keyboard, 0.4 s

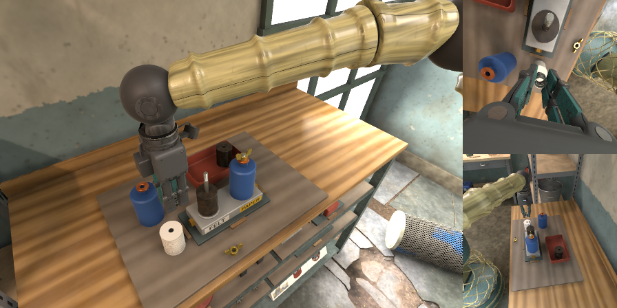R -115 413 342, 1 100 -1, 58 -1 -81, 20. Camera 593, 1 65 76, 100 -1 0

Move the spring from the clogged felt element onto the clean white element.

> a12 f42 s13 x4
